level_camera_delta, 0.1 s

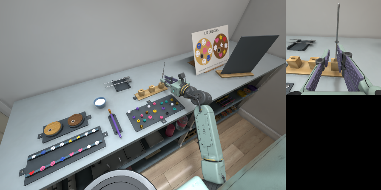R 133 431 559, -51 22 83, 85 -1 53, 20. Base. Head -28 45. Camera 524, 0 71 71, 100 0 0

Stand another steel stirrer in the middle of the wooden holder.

R474482466481476483500 B500500500
